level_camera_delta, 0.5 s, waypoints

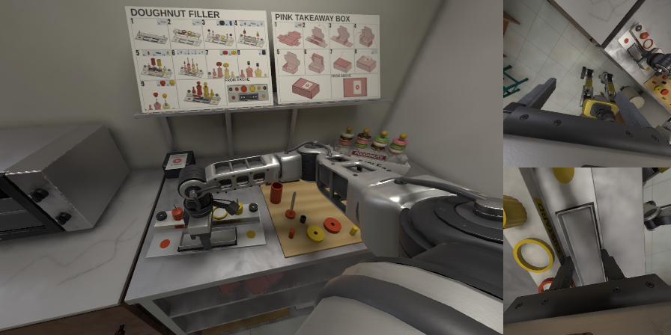R -128 453 282, 0 100 0, 12 0 -99, 49. L -335 17 21, 0 100 0, 79 0 61, 110. Base. Head -38 36. Camera 485, 0 59 81, 100 0 0

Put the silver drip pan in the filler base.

R500501500500500500515 B500500500 E500500
